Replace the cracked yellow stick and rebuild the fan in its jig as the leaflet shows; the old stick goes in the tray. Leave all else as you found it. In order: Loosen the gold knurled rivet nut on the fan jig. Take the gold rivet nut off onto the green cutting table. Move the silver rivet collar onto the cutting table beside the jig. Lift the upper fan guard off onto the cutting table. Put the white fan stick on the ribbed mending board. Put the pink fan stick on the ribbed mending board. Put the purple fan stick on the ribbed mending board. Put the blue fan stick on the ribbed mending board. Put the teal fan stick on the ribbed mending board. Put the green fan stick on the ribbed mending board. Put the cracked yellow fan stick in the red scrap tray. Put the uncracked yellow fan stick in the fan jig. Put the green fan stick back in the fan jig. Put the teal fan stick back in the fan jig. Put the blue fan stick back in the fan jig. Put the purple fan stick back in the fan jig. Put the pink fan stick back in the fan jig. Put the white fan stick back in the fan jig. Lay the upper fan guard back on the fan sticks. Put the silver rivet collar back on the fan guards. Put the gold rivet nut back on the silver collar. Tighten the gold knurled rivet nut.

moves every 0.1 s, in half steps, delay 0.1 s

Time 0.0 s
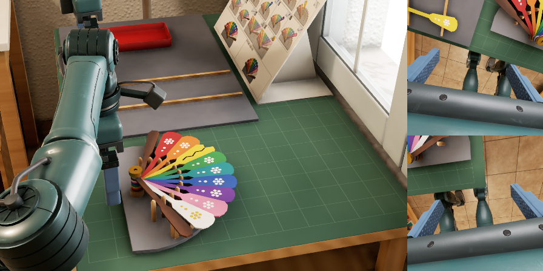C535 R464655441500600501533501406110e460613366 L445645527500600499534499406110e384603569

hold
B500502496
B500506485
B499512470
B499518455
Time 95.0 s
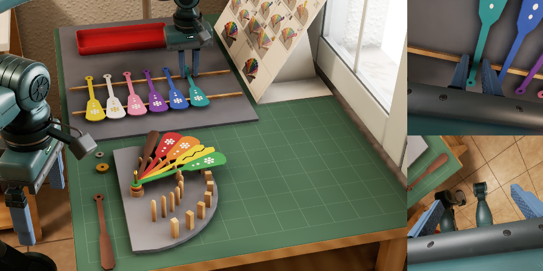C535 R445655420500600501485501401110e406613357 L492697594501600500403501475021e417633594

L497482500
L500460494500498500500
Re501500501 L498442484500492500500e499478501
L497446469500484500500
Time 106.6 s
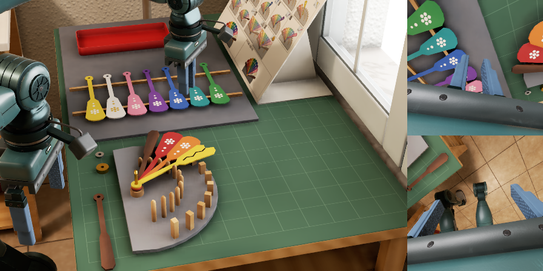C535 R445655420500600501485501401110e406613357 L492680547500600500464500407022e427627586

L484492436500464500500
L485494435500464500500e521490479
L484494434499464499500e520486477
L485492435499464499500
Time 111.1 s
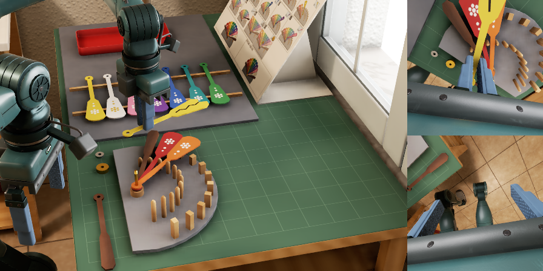C535 R445655420500600501485501401110e406613357 L471675511500600499562499421009e435622577

L467508602501510501500
L468506603501510501500
L467506605501510501500
L468506603501510501500
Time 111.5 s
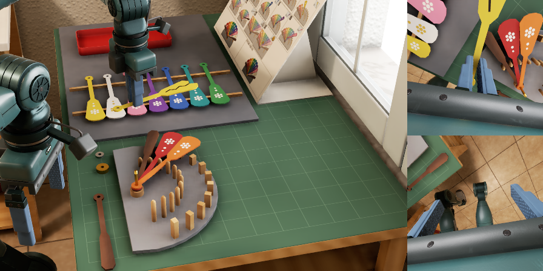C535 R445655420500600501485501401110e406613357 L464676534500600499556499417009e418626593

L469506602501510501500
L469506605501510501500
L468504603500510500500
L468504603500510500500
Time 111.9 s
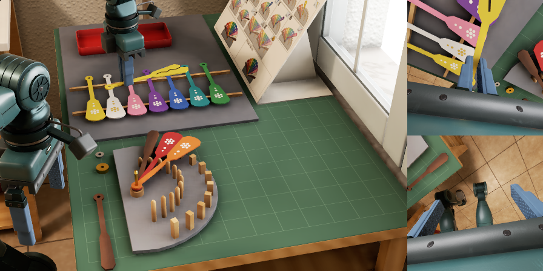C535 R445655420500600501485501401110e406613357 L457677556500600499549499413009e398629603

L468506603501510501500
L469506605501510501500
L469506605501510501500e426514506
L469506602501508501500e435518503
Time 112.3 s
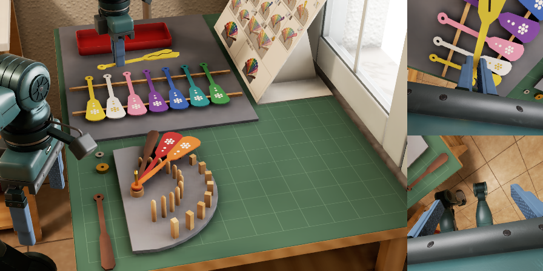C535 R445655420500600501485501401110e406613357 L450679579500600499542500409009e381632606

L469506605500508500500e443516500
L469506605500510500500e448510499
L467506605503510500500e455508497
L468506603503510500500e466504497
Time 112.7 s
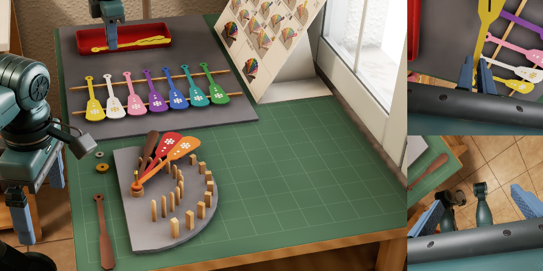C535 R445655420500600501485501401110e406613357 L443680602500600499536499407009e369635606

L469506602501510501500e475502497
L469506602501510501500e483506497
L468506603500510500500
L472510596500510500500
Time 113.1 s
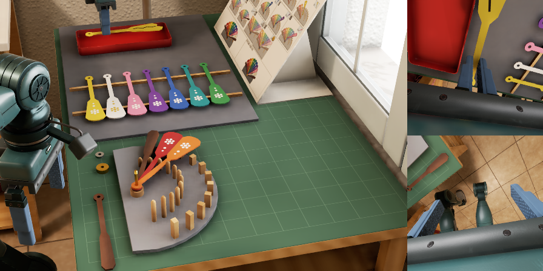C535 R445655420500600501485501401110e406613357 L436681625500600499529499404009e365635605

L479524578503508500500
L485542555503506500500
L492560528
L497568509
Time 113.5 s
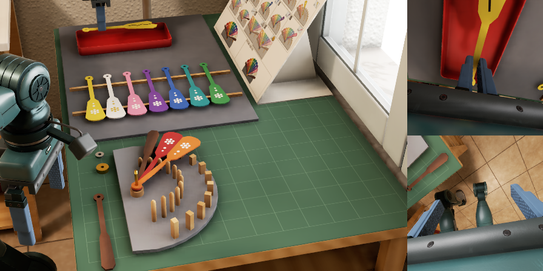C535 R445655420500600501485501401110e406613357 L433690638500600499524499403009e365635605

L500554500
L500532500
L500514500
hold
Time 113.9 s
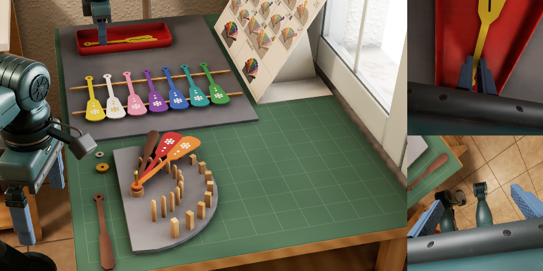C535 R445655420500600501485501401110e406613357 L433698638501600500524500403009e365635605

hold
hold
L500500500500500500513
hold
hold
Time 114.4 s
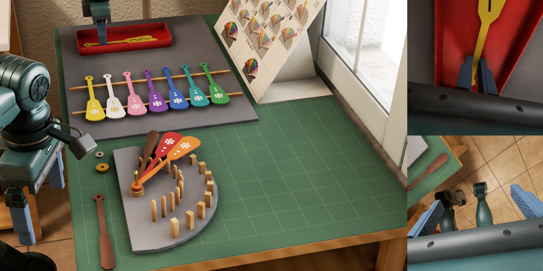C535 R445655420500600501485501401110e406613357 L433698638501600500524500403019e365635605

hold
L500492500
L501478499
L501456499e496506499
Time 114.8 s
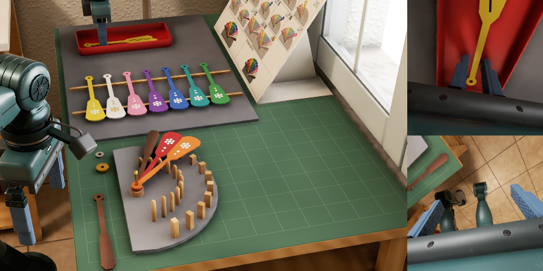C535 R445655420500600501485501401110e406613357 L433696638500600500524500403022e365635605

L500434497500504500500
L501432490500508500500
L500452480500514503500
L500474469499524501500
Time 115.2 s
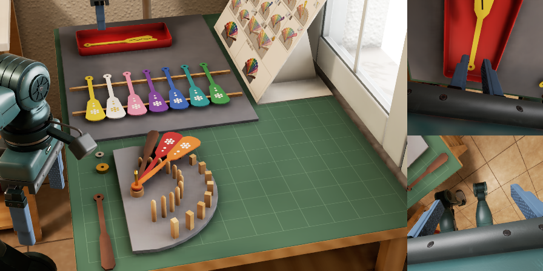C535 R445655420500600501485501401110e406613357 L433684636501600500520500402022e364635605

L500490458500532500500
L498500453500534500500
L500502452499536501500
L498500451499538501500
